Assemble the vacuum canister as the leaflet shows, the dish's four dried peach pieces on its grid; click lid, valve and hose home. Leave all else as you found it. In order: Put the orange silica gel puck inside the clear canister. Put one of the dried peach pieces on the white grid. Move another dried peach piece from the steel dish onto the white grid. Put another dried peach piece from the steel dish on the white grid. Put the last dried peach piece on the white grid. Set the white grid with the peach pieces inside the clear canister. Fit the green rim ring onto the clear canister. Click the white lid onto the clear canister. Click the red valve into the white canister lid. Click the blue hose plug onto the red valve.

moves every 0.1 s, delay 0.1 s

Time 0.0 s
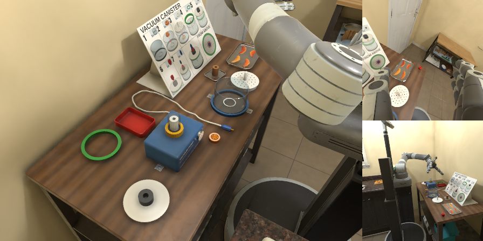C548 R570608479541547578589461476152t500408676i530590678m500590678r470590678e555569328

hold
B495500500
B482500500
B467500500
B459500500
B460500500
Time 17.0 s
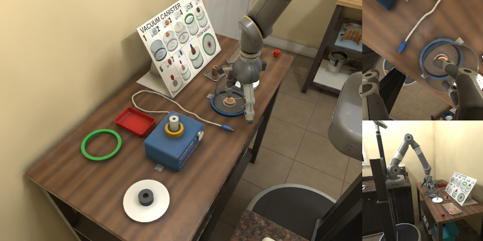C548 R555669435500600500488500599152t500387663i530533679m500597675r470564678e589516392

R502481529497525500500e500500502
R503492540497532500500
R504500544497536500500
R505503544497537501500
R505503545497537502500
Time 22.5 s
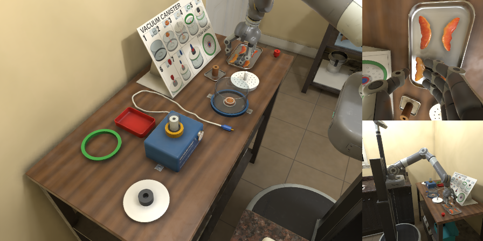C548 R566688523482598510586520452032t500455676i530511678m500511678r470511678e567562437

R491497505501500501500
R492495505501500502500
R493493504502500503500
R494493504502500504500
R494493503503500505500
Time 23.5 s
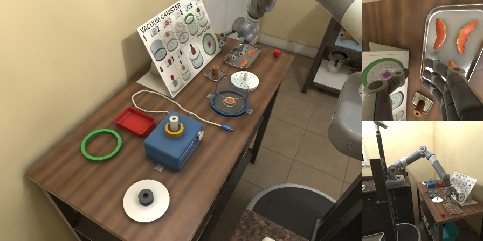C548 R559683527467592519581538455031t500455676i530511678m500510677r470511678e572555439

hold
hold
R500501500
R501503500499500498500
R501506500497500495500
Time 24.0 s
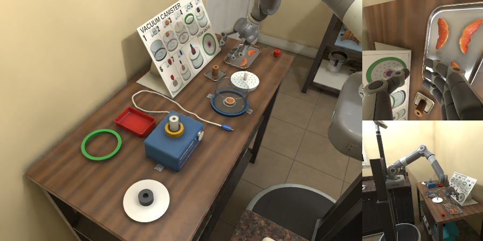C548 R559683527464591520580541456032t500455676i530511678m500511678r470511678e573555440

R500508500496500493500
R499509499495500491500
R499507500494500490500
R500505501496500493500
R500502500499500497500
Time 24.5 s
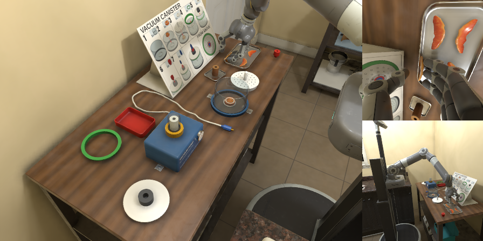C548 R559688527479597512585524453032t500455676i530511678m500511678r470511678e568563439

hold
hold
Rt500504500
Rt500515502
hold
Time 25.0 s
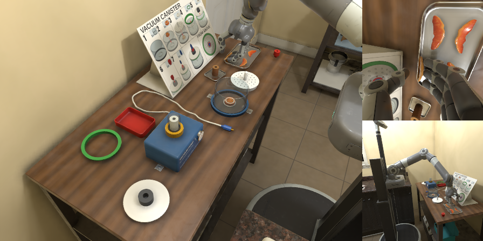C548 R560688526479597512585524453028t500460676i530511678m500511678r470511678e567563438

Rt500515501
Rt500517499
Rt500518498
Rt500516498
Rt500510498
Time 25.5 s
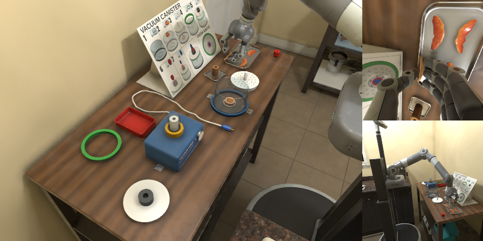C548 R560687526479597512585524453004t500484676i530511678m500511679r470511678e567563438

Rt500509497m500499499
Rt500512496m500497498
Rt500514494i500499499m500494497
Rt500515494i500498499m500492497
Rt500515493i500496499m500488496
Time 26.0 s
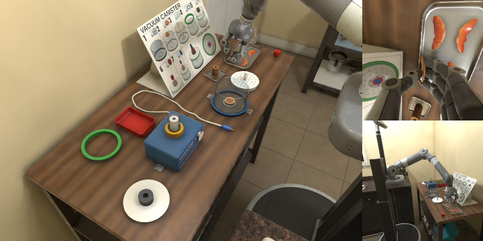C548 R560687526479597512585524453001t500489675i530512678m500514679r470511678e567563438

R502499499498500497500i500495499
R505498497496500494500
R506498496495500490500
R507499496494500488500
R506500497495500490500
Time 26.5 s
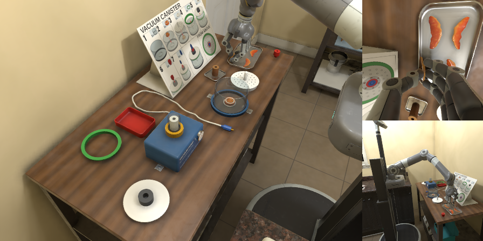C548 R562687525492600505587509451000t500491675i530510678m500515679r470511678e564567437

R505500498497500494500
hold
hold
hold
Rt500486501i500500499m500493498
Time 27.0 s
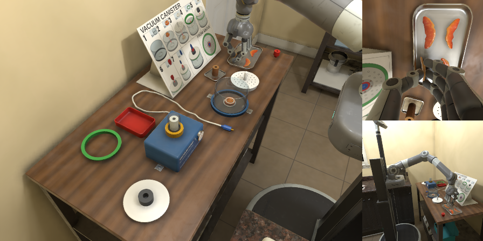C548 R564687524497600502587504451000t500491674i530510678m500515679r470511678e563569437

Rt500488499m500489496r500498499
Rt500490498i500501499m500487495
Rt500489498i500501500m500488495r500499500
Rt500489500m500493498
R500500500t500492501i500500501m500499500r500501500
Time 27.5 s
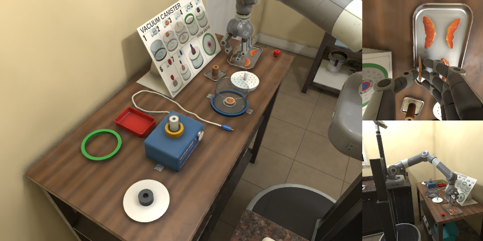C548 R564687524497600502587504451005t500474673i530511677m500502675r470510678e563569437

hold
Rt500507502m500509503r500501500
Rt500507502
hold
hold
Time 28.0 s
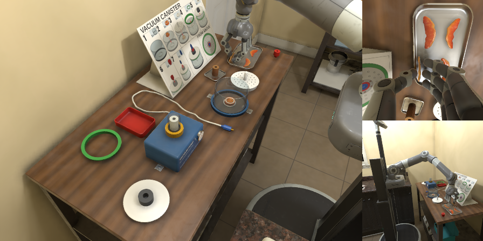C548 R564687524497600502587504451010t500477676i530511678m500510678r470511678e563569437

Rt500501500
hold
R500503500
R500505500
R500505500t500499500
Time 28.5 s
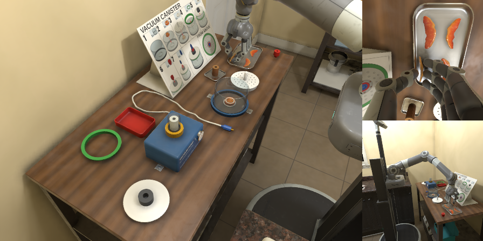C548 R564687524497600502587504451009t500478676i530511678m500510678r470511678e563569437

Rt500498500
R501504499t500497501
Rt500496502
Rm500496497
Rt500513500
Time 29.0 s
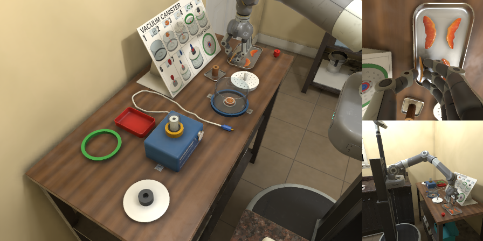C548 R564687524497600503587504451009t500477675i530511678m500510677r470511678e563569437

hold
hold
Rm500496499
Rm500492498
Rm500489496
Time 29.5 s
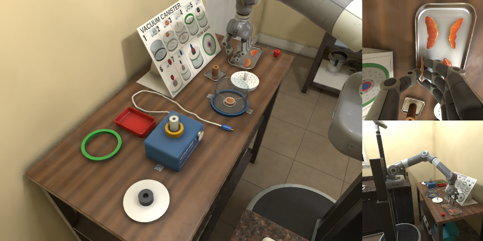C548 R563687524496600503587505451002t500484677i530511678m500510677r470511678e563569437

Rm500488495
Rm500486494
Rm500486493
Rm500486493
hold
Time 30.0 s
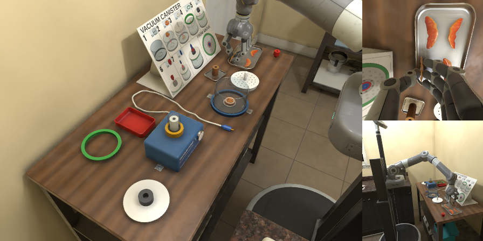C548 R563687524496600503587505451001t500484677i530511678m500508676r470511678e563569437

hold
R503493498498500499500
R503480494498502499500
R503471480501506502500
R502469462503510505500t500509498
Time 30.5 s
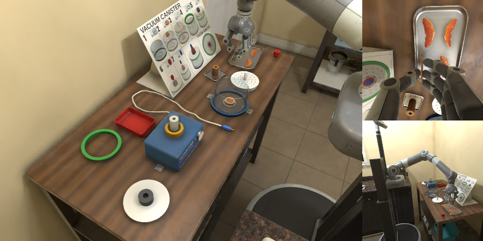C548 R565680520495600503585505448001t500483677i530511678m500508676r470511678e563562432

R502470450505513507500t500510498
R503474445506515508500
R503482443507516508500
R502489443507515507500e508466444
R502496448507514506500e508475450
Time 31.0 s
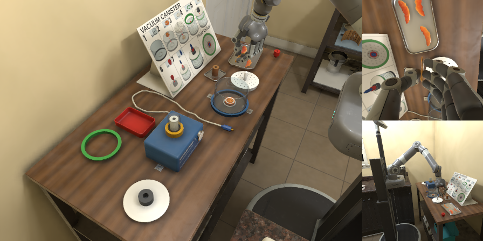C548 R565667491483597519565525429001t500484678i530511678m500508676r470511678e566537403

R502501456506512505500e507482458
R502503464505510504500
R502503472504508503500
R501502484502504501500
hold
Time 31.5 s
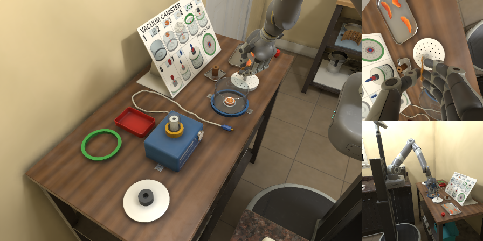C548 R566668473480593531550537422001t500484678i530511678m500508676r470511678e569531386

R500501501
hold
R500501499
R504510498
R508520498501500501500
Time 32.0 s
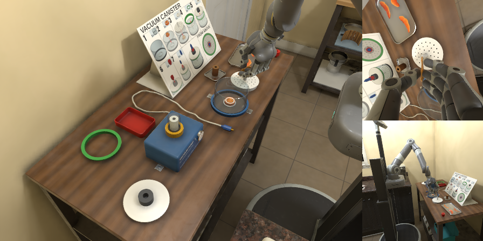C548 R567670473481593530551536422001t500484678i530511678m500508676r470511678e568532387

R507523499
R504522499
R502519500
R500517500
R500513500
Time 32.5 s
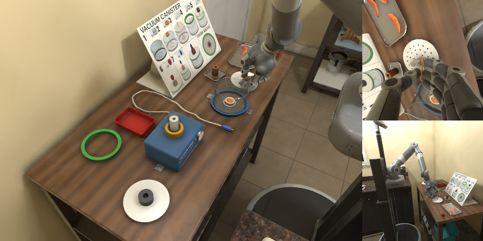C548 R569681473480593531550537422001t500484678i530511678m500508676r470511678e559543390

R500509500
R500505500
hold
hold
Rt500487500m500504503
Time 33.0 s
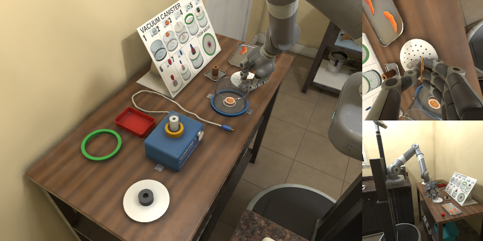C548 R569683473479593531550538422000t500484678i530511678m500508676r470511678e557546391

Rt500489498m500506504
Rt500491497m500507504
Rt500488498m500503501
Rt500484500m500499499
Rt500481500m500497497
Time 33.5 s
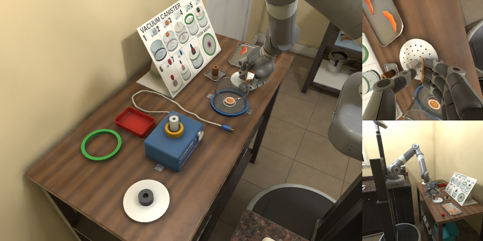C548 R569684473480593531550537422021t500468676i530511678m500513679r470511678e557546391

Rm500497498
Rt500492500m500499500
Rt500497500
hold
hold
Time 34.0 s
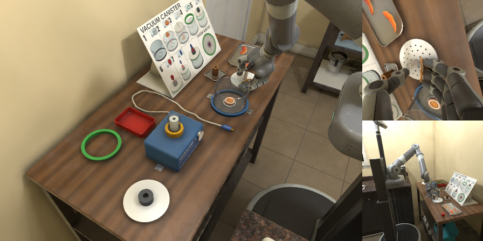C548 R569684473480593531550537422032t500455676i530511678m500511678r470511678e557546391

R504499494
R508498487498500499500
R510497484495500497500
R511494484493500495500
R510481487494500496500
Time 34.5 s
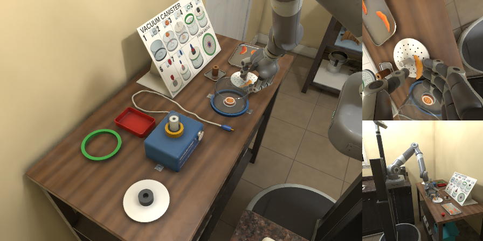C548 R573682466484595525552530420032t500455676i530511678m500510678r470511678e561540390

R506469493495499497500
R503470512495493497500e520479505
R500477534495486496500e504498519
R498486549494481494500
R499491556494479494500
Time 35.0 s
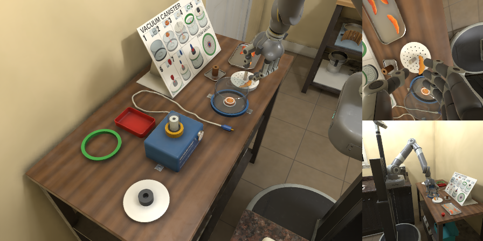C548 R574669477487598514568519429032t500455676i530511678m500510678r470511678e569532398

R501495553494479494500
R500496547495481494500
R499497538497485495500
R499497529498488497500
R500498518499493498500
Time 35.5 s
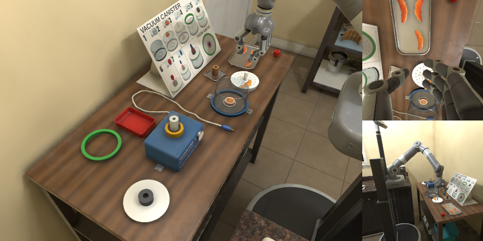C548 R574667500495600502589506454032t500455676i530511678m500510678r470511678e568542418

R500499507
hold
hold
R504509509501500500500
R508518518
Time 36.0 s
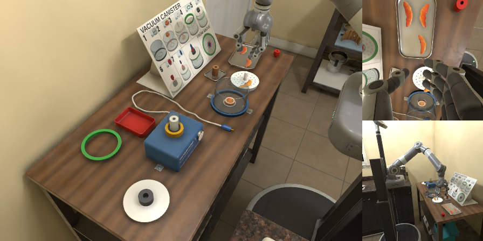C548 R575668503496600502590505456032t500455676i530511678m500510678r470511678e568544421

R511524524
R512526525501500501500
R511525520
R508522514
R504520508
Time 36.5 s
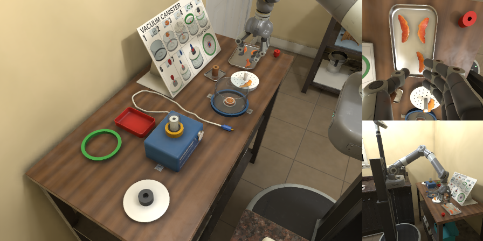C548 R581682515495600502590505456032t500455676i530511678m500510678r470511678e569555434

R500518502
R500513500
R500510500
hold
hold
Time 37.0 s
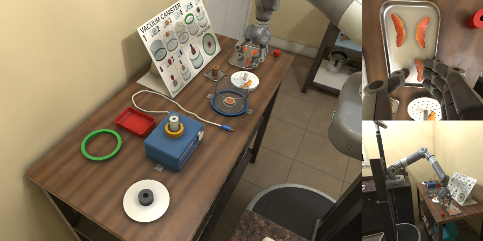C548 R581688515495600503590506456032t500455676i530511678m500510678r470511678e568559437

hold
R500500500
hold
hold
R500499500
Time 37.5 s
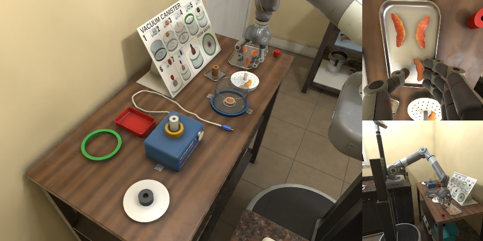C548 R581689515495600503590506456032t500455676i530511678m500510678r470511678e568559437

Rm500501500
hold
hold
R495500502501499501500m500499500
R491500504501499503500m500499500
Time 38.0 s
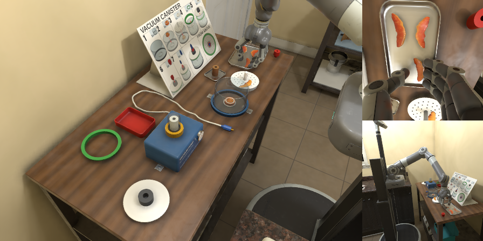C548 R580688515494600503590507456033t500455676i530511678m500511678r470511678e568559437

R490499505502500505500
R491499505504500507500
R491499504504500508500
R491499504503500507500
R490499505502500505500
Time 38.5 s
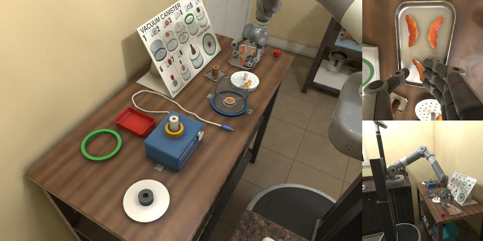C548 R574688518482598509588520457032t500455676i530511678m500510678r470511678e572556439

R490500505
R489500505
R489500505m500501500
R489500506
R489500505
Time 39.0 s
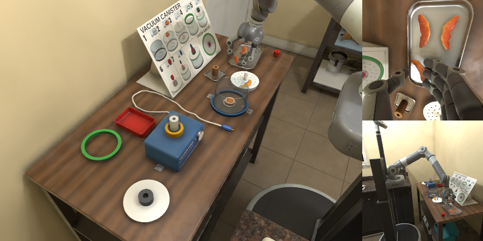C548 R568688522481598509588521458033t500455676i530511678m500511678r470511678e571558439

R490500505
R491500505m500499500
R491497504501500501500
R492495504501500502500
R493493503502500503500
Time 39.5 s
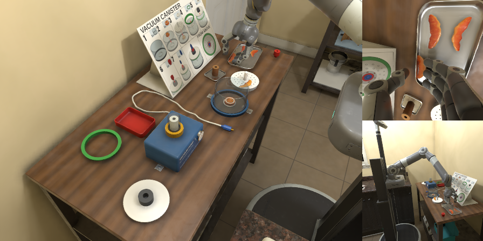C548 R563687524480597510588523458033t500455676i530511678m500511678r470511678e570559439

R494494503502500504500m500499499
R494494503502500505500
R495495502503500506500m500499499
R496495502503500507500
R496496502503500507500m500500501
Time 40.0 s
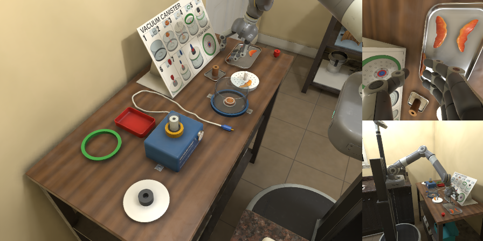C548 R560684525470594515585533459031t500455676i530511678m500510677r470511678e574555440

R498498501504500507500m500501501
R499499500504500507500
R500499500
hold
R500501500
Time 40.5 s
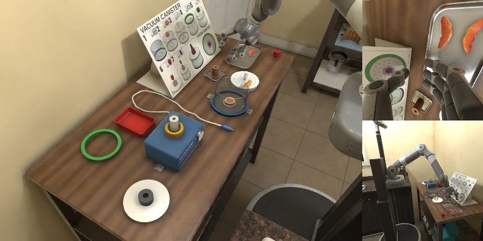C548 R559683526462590519582543461032t500455676i530511678m500510678r470511678e578552442

R501503499499500498500
R501505499497500495500
R500507500496500493500
R499508500495500490500
R500506501495500489500
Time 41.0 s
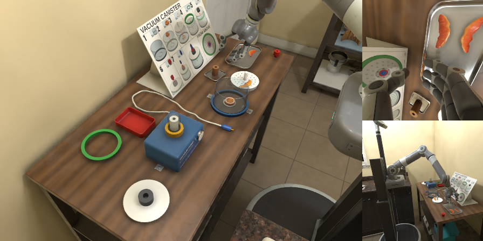C548 R559686526472595514585531459032t500455676i530511678m500510678r470511678e573557441

R500504500497500493500
hold
hold
hold
R499500500t500502499
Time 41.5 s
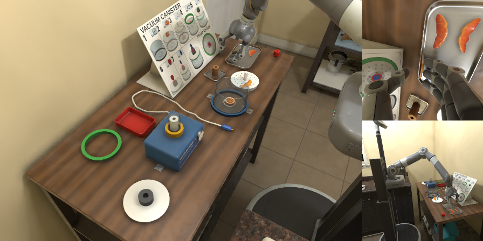C548 R560687526478597511587525458032t500455676i530511678m500510678r470511678e570560440

Rt500517501
Rt500515501
Rt500515501
Rt500516499
Rt500517498
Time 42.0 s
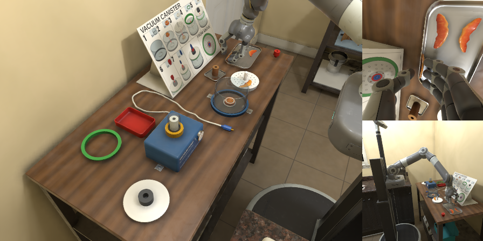C548 R559687526478597511587525458014t500473677i530511678m500510678r470511678e570560440

Rt500516498
hold
Rt500506499
Rt500506499
Rt500507498m500499499
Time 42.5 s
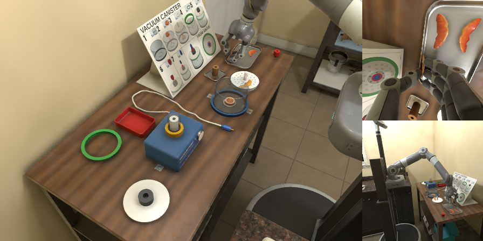C548 R559687526478597511587525458000t500488676i530511678m500512679r470511678e570560440

Rt500509497i500499499m500498499
Ri500498499m500496498
R500500500500500499500t500507497m500494498
R503499498498500496500i500496498m500492497
R505498497496500493500
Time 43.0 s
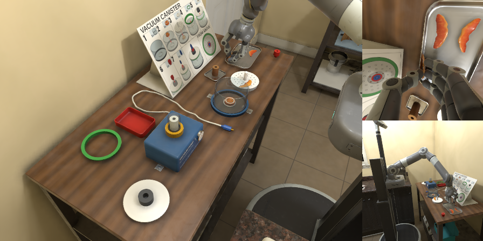C548 R560687525480597510588522457000t500491675i530510678m500513678r470511678e569560439

R507498497495500489500t500498500i500500501m500497499
R508499496494500487500t500497500i500502502m500495499
R506499497496500491500t500496499i500503502m500493498
R503500498498500496500t500498499i500501500m500492498
Rt500501498i500499499
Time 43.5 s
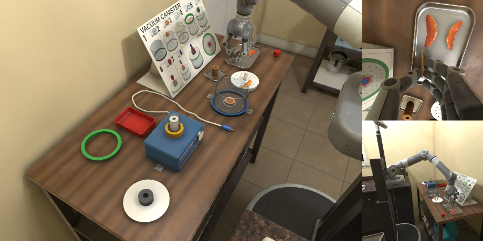C548 R564686523496600502590505456000t500486675i530512679m500509678r470511678e565566437

R501501500500500499500t500505498
hold
hold
Rt500492500m500503500
Rt500487500m500504500
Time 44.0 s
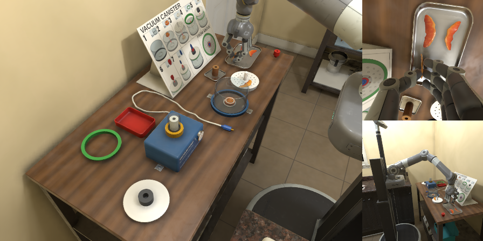C548 R564686523497600502590504456001t500485675i530511678m500509678r470511678e565566437

Rt500488499m500505500
Rt500493500m500502500
Rt500500501m500499500
hold
Rm500498500
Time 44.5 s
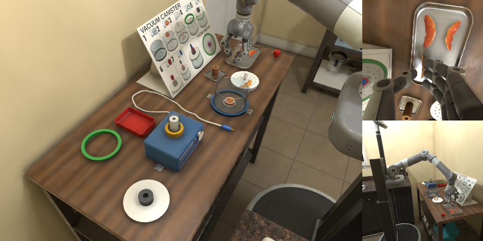C548 R564686523497600502590504456013t500476675i530511678m500512678r470511678e565566437

hold
hold
R500503500
R500505500
R500504500
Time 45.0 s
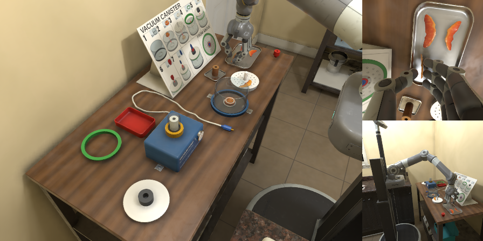C548 R564688523497600502590504456010t500477675i530511678m500511678r470511678e564567437

hold
hold
Rt500507501m500495497
Rt500515498
Rt500514498
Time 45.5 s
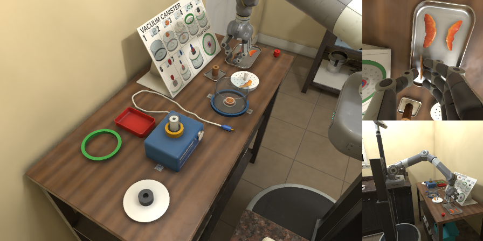C548 R564688523497600502590504456002t500482676i530511678m500508676r470511678e564567438

Rt500513497
Rt500516495m500495497
Rt500519494m500490496
Rt500520492m500486494
Rt500518491m500486494
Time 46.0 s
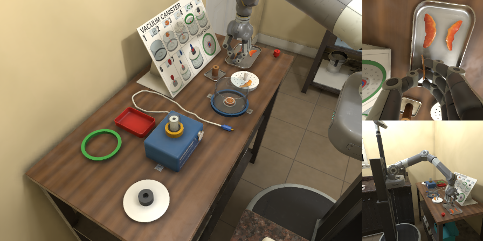C548 R564688523497600502590504456000t500492675i530511678m500514678r470511678e564567438

hold
Rt500514490i500498500
hold
hold
R500487500
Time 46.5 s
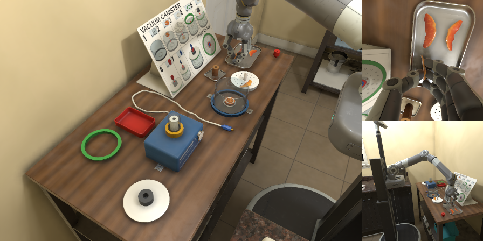C548 R564688523497600502590504456000t500492674i530511679m500514677r470511678e564567438

R501475497500499501500
R506469486501492503500
R510469473502484505500
R513471463502477507500
R516475457501473509500
